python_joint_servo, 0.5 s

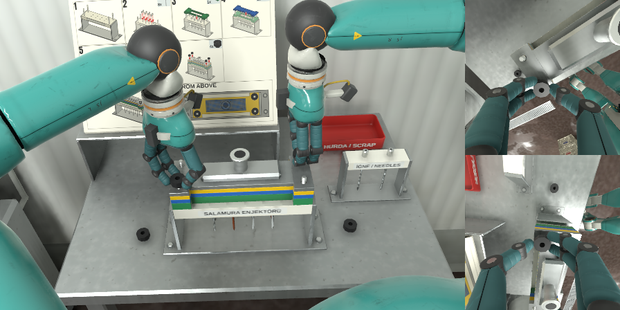R joints 124 64 -79 106 -71 91 81, 469 -127 191, -1 1 -100, -98 20 1, 22, tips 0 -23 145, 12 16 147, -12 17 147. L joints 122 56 -76 98 -74 94 -76, 494 93 191, 0 0 -100, -82 -57 0, 18, tips 0 18 146, 12 -16 147, -12 -18 147. Torso joints 404. Base. Camera -24 165 692, 71 -24 -66, -36 -93 -5
right.servo_j([2.160, 1.114, -1.382, 1.852, -1.240, 1.583, 1.416])
right.gripper.move(0.022)
right.move_thumb(0.000, -0.023, 0.145)
right.move_index(0.012, 0.016, 0.147)
right.move_middle(-0.012, 0.017, 0.147)
left.servo_j([2.133, 0.977, -1.330, 1.711, -1.293, 1.633, -1.323])
left.gripper.move(0.018)
left.move_thumb(0.000, 0.018, 0.146)
left.move_index(0.012, -0.016, 0.147)
left.move_middle(-0.012, -0.018, 0.147)
torso.move(0.404)
base.move(0.000, 0.000, 0.000)

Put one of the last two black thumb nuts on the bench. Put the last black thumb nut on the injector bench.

right.servo_j([2.084, 1.098, -1.271, 1.856, -1.283, 1.645, 0.368])
right.gripper.move(0.001)
right.move_thumb(0.000, -0.003, 0.138)
right.move_index(0.012, 0.001, 0.141)
right.move_middle(-0.012, 0.001, 0.141)
left.servo_j([2.200, 0.986, -1.425, 1.703, -1.246, 1.578, -0.281])
left.gripper.move(0.001)
left.move_thumb(0.000, -0.001, 0.137)
left.move_index(0.012, -0.002, 0.141)
left.move_middle(-0.012, -0.003, 0.141)
